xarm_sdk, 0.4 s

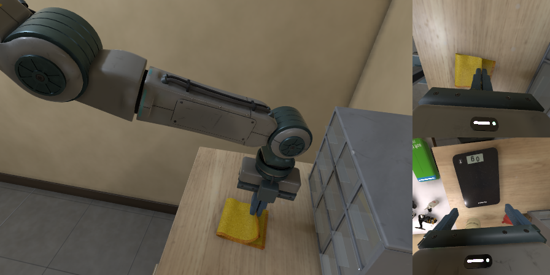R 712 10 189, 0 0 -100, 0 100 0, 110. L 704 420 31, -9 0 -100, 100 0 -9, 2. Camera 652 31 500, -13 79 -60, 98 19 4
right.set_servo_cartesian([712.5, 10.0, 188.7, -179.9, -0.1, 180.0])
right.set_gripper_position(850)
left.set_servo_cartesian([703.7, 420.2, 31.0, -174.9, 0.0, 90.3])
left.set_gripper_position(14)

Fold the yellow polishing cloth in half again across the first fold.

right.set_servo_cartesian([712.5, 10.0, 188.6, -180.0, -0.1, 180.0])
left.set_servo_cartesian([702.3, 420.7, 31.8, -174.8, 0.0, 90.3])
left.set_gripper_position(323)
